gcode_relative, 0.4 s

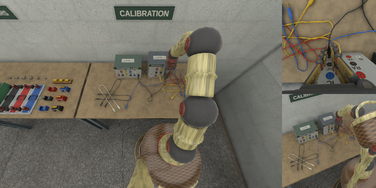R 633 -116 109, 0 0 -100, 9 100 0, 10. Base. Camera 43 184 925, 46 -5 -88, -10 -100 0

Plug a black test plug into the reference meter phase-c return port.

G91 G1 X6.9 Y0.5 Z0.0 A0.0 B0.0 C0.0 S0.0
